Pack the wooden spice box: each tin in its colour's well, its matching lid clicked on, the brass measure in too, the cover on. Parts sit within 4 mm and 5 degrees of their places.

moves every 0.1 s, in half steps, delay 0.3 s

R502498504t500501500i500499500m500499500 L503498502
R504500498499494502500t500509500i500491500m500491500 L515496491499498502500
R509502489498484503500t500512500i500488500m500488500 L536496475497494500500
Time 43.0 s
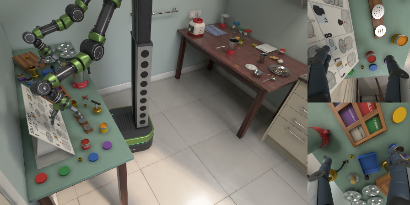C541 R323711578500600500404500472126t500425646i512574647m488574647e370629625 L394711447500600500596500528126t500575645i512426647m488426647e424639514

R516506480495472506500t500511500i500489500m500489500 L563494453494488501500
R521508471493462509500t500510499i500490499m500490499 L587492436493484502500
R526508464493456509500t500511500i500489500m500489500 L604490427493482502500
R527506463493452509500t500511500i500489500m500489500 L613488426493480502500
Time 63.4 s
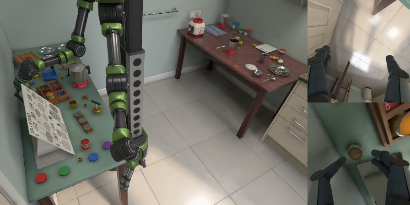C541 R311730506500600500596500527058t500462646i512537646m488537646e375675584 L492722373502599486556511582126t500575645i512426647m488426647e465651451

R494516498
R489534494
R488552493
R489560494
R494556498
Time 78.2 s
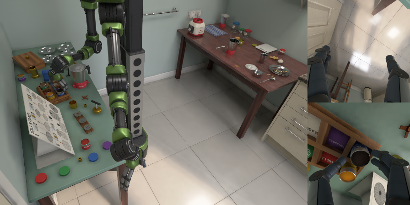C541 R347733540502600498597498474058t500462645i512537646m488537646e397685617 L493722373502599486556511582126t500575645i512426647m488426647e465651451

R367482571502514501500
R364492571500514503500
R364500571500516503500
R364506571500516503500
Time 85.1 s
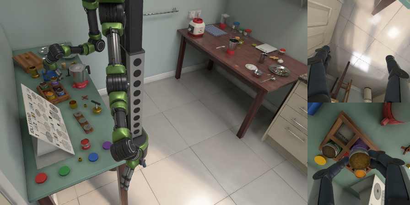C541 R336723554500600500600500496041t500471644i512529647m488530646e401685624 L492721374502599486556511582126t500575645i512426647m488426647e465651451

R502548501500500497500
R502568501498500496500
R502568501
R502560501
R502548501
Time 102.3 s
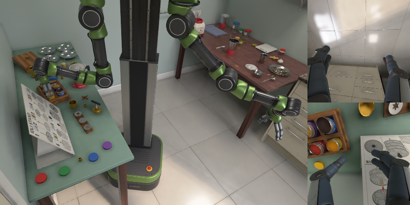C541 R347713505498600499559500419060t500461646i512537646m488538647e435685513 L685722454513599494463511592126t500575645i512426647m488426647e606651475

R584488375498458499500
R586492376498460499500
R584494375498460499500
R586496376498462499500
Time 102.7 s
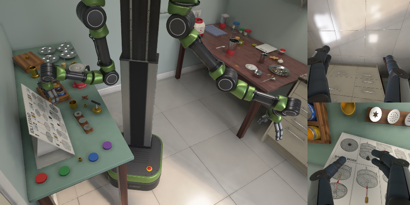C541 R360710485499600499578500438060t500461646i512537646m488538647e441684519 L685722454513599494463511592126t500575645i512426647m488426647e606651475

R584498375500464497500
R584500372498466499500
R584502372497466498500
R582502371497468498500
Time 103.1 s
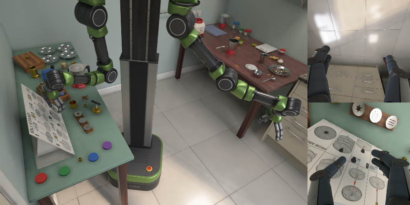C541 R374709465499600499590501456060t500461646i512537646m488538647e438684523 L685722454513599494463511592126t500575645i512426647m488426647e606651475

R579502371500470497500
R578504370500472497500
R575506368498474499500
R571508365498478499500
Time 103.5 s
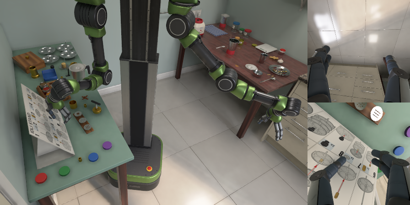C541 R387709444499600499597500474060t500461646i512537646m488538647e431685518 L685721454513599494463511592126t500575645i512426647m488426647e606651475

R565508363498482499500
R555510360498486499500
R544510358
R519514357498502499500
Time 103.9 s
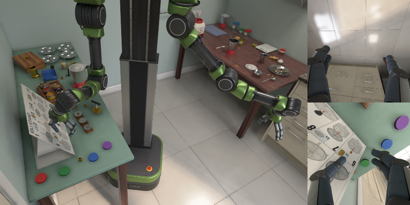C541 R399710423499600500599500488060t500461646i512537646m488538647e427685503 L685722454513599494463511592126t500575645i512426647m488426647e606651475

R491516360498516499500
R452520375498530499500
R418524397500542500500
R392534424500548500500
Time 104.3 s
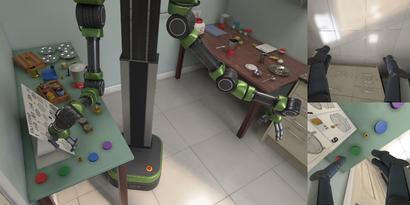C541 R406713400500600500600500491060t500461646i512537646m488538647e427681484 L685722454513599494463511592126t500575645i512426647m488426647e605651475

R380546448500550500500
R380566468497542500500
R390584481497532500500
R418592494
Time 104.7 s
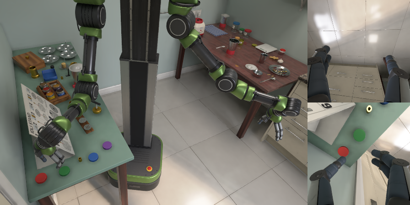C541 R393717383500600501595500470060t500461646i512537646m488538647e423672464 L685722454513599494463511592126t500575645i512426647m488426647e605651475

R450586499499504502500
R476560501
R490532503
R496510502
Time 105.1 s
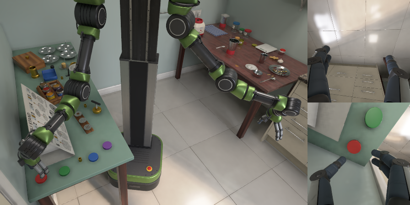C541 R377730379500600500589500454060t500461646i512537646m488538647e414665455 L685721454513599494463511592126t500575645i512426647m488426647e606651475

hold
hold
hold
R497516510
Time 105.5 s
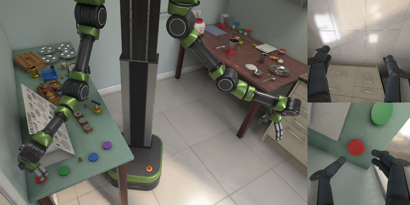C541 R375736379499600500589500455060t500461646i512537646m488538647e413664454 L685722454513599494463511592126t500575645i512426647m488426647e606651475

R493532518500500497500
R493552522
R492560519
R496556512
R497544508
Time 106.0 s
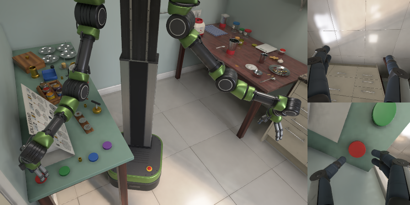C541 R375739381500600500589500455060t500461646i512537646m488538647e413664454 L685722454513599494463511592126t500575645i512426647m488426647e606651475

R498526503
hold
hold
hold
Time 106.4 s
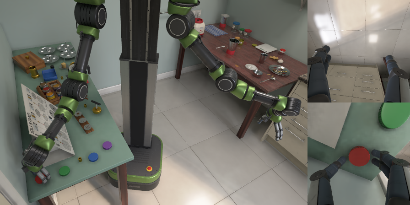C541 R374748382501600500589499455060t500461646i512537646m488538647e412663453 L685721454513599494463511592126t500575645i512426647m488426647e606651475

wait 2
Rt500504500i500496500m500496500
Rt500512500i500488500m500488500
Rt500512500m500488500
Rt500507498i500495499m500495499
Rt500516495i500489497m500489497
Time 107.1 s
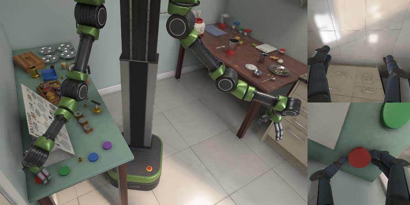C541 R374749382501600500589499455058t500461646i512537646m488538647e412663453 L685721454513599494463511592126t500575645i512426647m488426647e606651475

Rt500526490i500481494m500481494
R499496502t500526490i500479494m500479494
R500470503500502500500t500527491i500477494m500477494
R502436501500506500500t500526491m500476493
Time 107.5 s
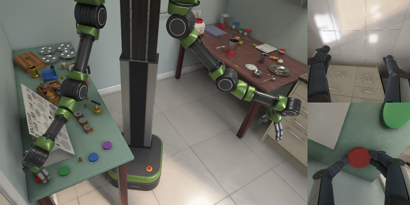C541 R374749382501600500589499455045t500469645i512531646m488531647e412663453 L685722454513599494463511592126t500575645i512426647m488426647e606651475

R506398499500508500500
R514372496500508500500
R526362490500502500500
R541360484500494500500
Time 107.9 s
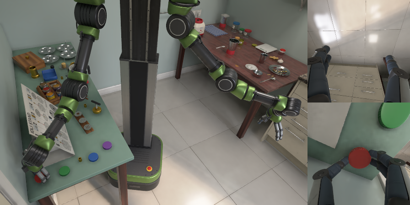C541 R374745382500600500589500454043t500471644i512530646m488531646e412664454 L685722454513599494463511592126t500575645i512426647m488426647e606651475

R561372477501482498500
R578388473501470498500
R588416473501458498500
R588440476500452500500
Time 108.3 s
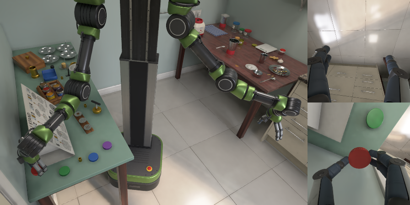C541 R378725381500600499588500452043t500471644i512530646m488531646e414666456 L685721454513599494463511592126t500575645i512426647m488426647e606651475

R586466484500448500500
R583482492500448500500
R579498504500448500500
R575506519500450500500
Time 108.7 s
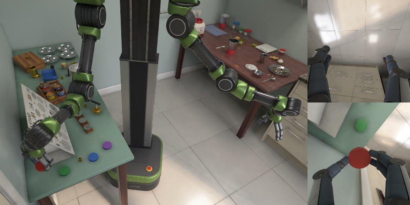C541 R391709376500600500595500470043t500471644i512530646m488531646e420666455 L685722454513599494463511592126t500575645i512426647m488426647e606651475

R564514551500452500500
R549514583500460500500
R522512617
R495506634498492499500
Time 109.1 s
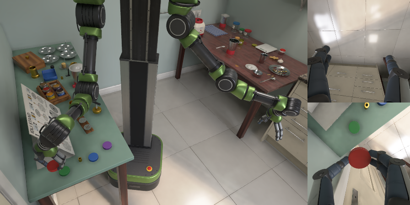C541 R404708375500600500600500498043t500471644i512530646m488531646e426670460 L685722454513599494463511592126t500575645i512426647m488426647e605651475

R471500646500508497500
R455494646501518498500
R447492644501526498500
R442492640502530501500t500525492i500476493
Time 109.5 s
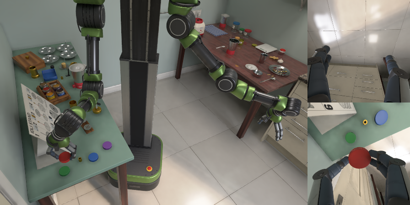C541 R410710390500600500599500516043t500471644i512530646m488531646e428678476 L685722454513599494463511592126t500575645i512426647m488426647e605651475

R438492639502532501500
R435490640502534501500
R433490639501536498500
R430490639501536498500
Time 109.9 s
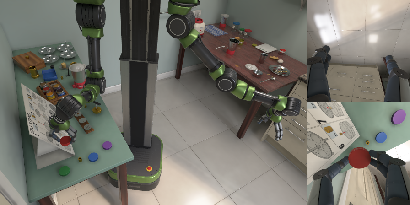C541 R403709413501600499600500504043t500471644i512530646m488531646e427684495 L685721454513599494463511592126t500575645i512426647m488426647e605651475

R429492635502538501500
R426492635502538501500
R424492634502540501500
R424492634502540501500
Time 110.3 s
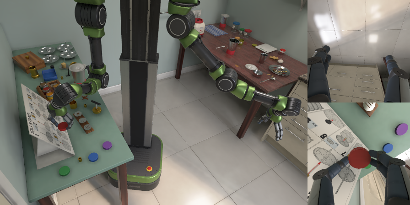C541 R393707435501600499599499485043t500471644i512530646m488531646e428685510 L685721454513599494463511592126t500575645i512426647m488426647e606651475

R423494633502540501500
R421496631502540501500
R419498630502540501500
R418498632502540501500
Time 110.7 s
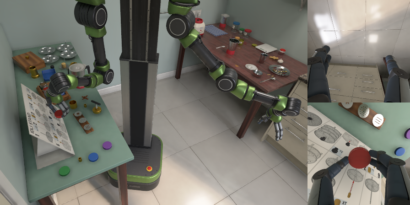C541 R381706457501600499593499464043t500471644i512530646m488531646e434684521 L685721454513599494463511592126t500575645i512426647m488426647e606651475

R417500631502540501500
R414504631502540501500
R412506630502540501500
R411508628502540501500
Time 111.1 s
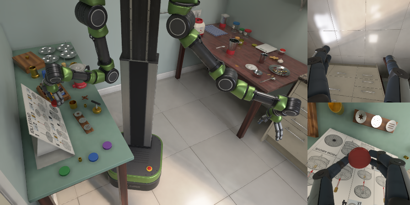C541 R370705477501600499583499445043t500471644i512530646m488531646e441684523 L685721454513599494463511592126t500575645i512426647m488426647e606651475

R411512628502540501500
R409516627503540500500
R408520626503542500500
R406522625502542501500
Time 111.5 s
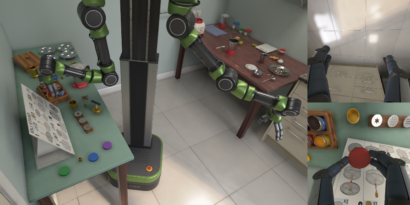C541 R357705498500600499569499428043t500471644i512530646m488531646e441684516 L685722454513599494463511592126t500575645i512426647m488426647e606651475

R406528622502546501500
R408534619502548501500
R414540608502550501500
R424544593502552501500
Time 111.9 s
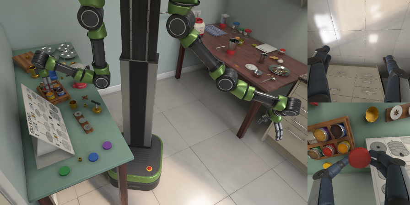C541 R343708518501600499551499414043t500471644i512530646m488531646e431685511 L685721454513599494463511592126t500575645i512426647m488426647e606651475

R439546574502552501500
R452546557503552500500
R469542536503544500500
R481534521502536501500
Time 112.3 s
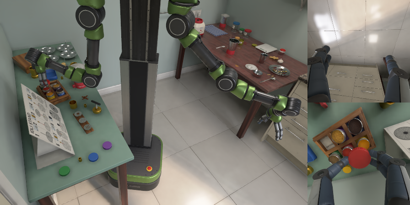C541 R330714535500600499526499404043t500471644i512530646m488531646e416684512 L685721454513599494463511592126t500575645i512426647m488426647e606651475

R490522510502524501500
R496512505
hold
hold
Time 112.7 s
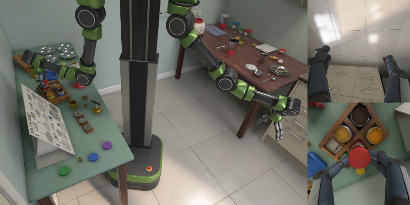C541 R324721542500600500501500400043t500471644i512530646m488531646e407683514 L685721454513599494463511592126t500575645i512426647m488426647e606651475

hold
hold
hold
R499502502
hold
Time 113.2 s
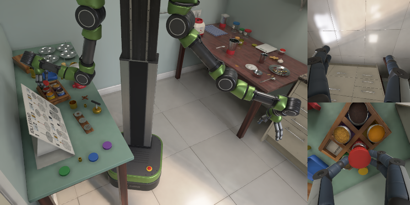C541 R324722543500600500495500400043t500471644i512530646m488531646e407682514 L685721454513599494463511592126t500575645i512426647m488426647e606651475

hold
R498528503498500503500
R496552505496500505500
R498566503496500505500t500524493
R498562503
R499542502
hold
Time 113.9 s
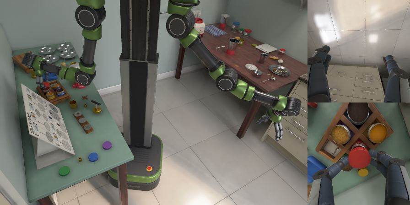C541 R324727543498600499495499400043t500471644i512530646m488531646e407683514 L685721454513599494463511592126t500575645i512426647m488426647e606651475

hold
hold
R499502502
hold
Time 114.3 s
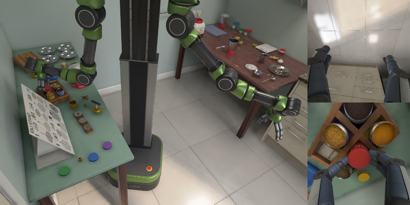C541 R323734543497600499495498400043t500470645i512529646m488530646e409683514 L685721454513599494463511592126t500575645i512426647m488426647e606651475

R499506502
R499514502
R499522502
R499528502
R499530502500500500500
R499530502
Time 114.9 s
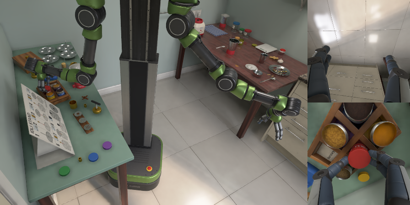C541 R323734543497600499495498400043t500470645i512529646m488530646e409683514 L685721454513599494463511592126t500575645i512426647m488426647e606651475

R499520502t500528490i500479495m500479495
R499506502
R499492502
R499480502
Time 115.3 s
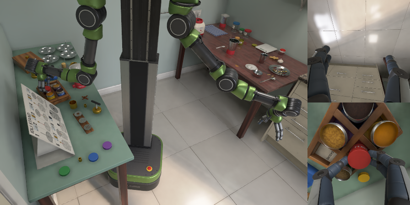C541 R323735543496600499495498400042t500470645i512529645m488530646e409683514 L686722454513599494463511592126t500575645i512426647m488426647e606651475

R499474502
R502476501
hold
hold
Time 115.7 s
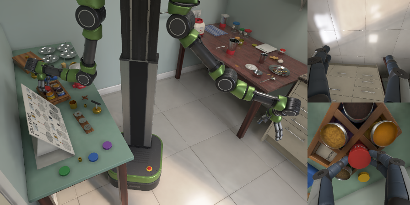C541 R323734543497600498495498400043t500470644i512530646m488531646e409683514 L685721454513599494463511592126t500575645i512426647m488426647e605651475

hold
hold
hold
Rt500526491i500478493m500477493
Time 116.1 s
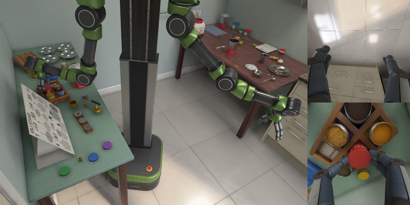C541 R324731543497600499495498400043t500471644i512530646m488531646e409683514 L685721454513599494463511592126t500575645i512426647m488426647e606651475

hold
hold
R499506502
R499514502
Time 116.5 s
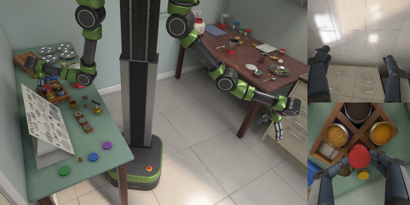C541 R323731543497600499495499400043t500470644i512530646m488531646e409683514 L685721454513599494463511592126t500575645i512426647m488426647e606651475

R497520500
R497522500
R497516500
R499510502
hold
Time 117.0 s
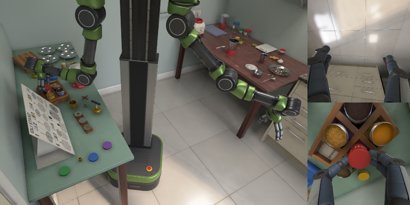C541 R324733543497600499495499400042t500470644i512530646m488531646e409683514 L685721454513599494463511592126t500575645i512426647m488426647e606651475

hold
hold
Rt500523493i500481495m500481495
Rt500510498i500492499m500492499
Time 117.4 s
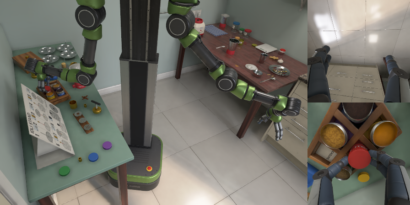C541 R323735543497600499495498400042t500470644i512530646m488531646e409683514 L685721454513599494463511592126t500575645i512426647m488426647e606651475

Rt500499500i500501500m500501500
Rt500498500i500502500m500502500
Rt500498500i500503500m500503500
Rt500497500i500504500m500504500
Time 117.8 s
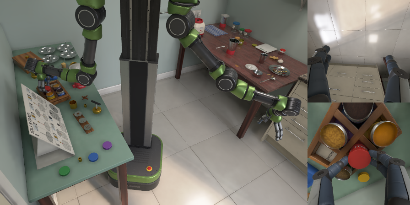C541 R323735543497600498495498400044t500469645i512530646m488531646e409683514 L685721454513599494463511592126t500575645i512426647m488426647e606651475

Rt500494500i500506500m500505500
Rt500494500
hold
hold
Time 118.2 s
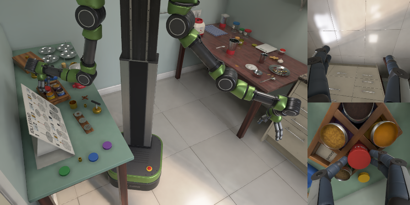C541 R323735543497600499495498400051t500466645i512534646m488535646e409683514 L685721454513599494463511592126t500575645i512426647m488426647e606651475

hold
R500478500500498500500
R504452495500496500500
R524436470500484500500
R547434441500472500500
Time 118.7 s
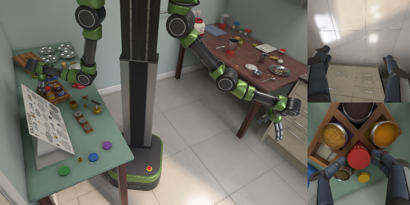C541 R323735543497600499495499400059t500461645i512538646m488538646e409683514 L685721454513599494463511592126t500575645i512426647m488426647e606651475

R570442412500462500500
R579450397500458500500
R584456391500458497500
R583462389500458497500
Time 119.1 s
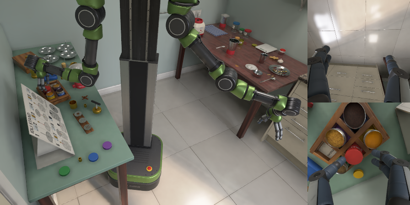C541 R328726537497600499505499400059t500461645i512538646m488538646e413684513 L685721455513599494463511592126t500575645i512426647m488426647e606651475

R581466388500458497500
R580470387498458499500
R578472383498458499500
R576476382498458499500
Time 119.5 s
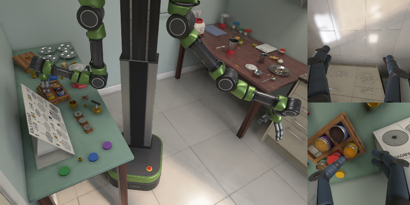C541 R341718519497600499528500404060t500461645i512538646m488538646e428685511 L685722454513599494463511592126t500575645i512426647m488426647e606651475

R576480379498458499500
R576484379500458497500
R576490379500456497500
R576494379500456497500
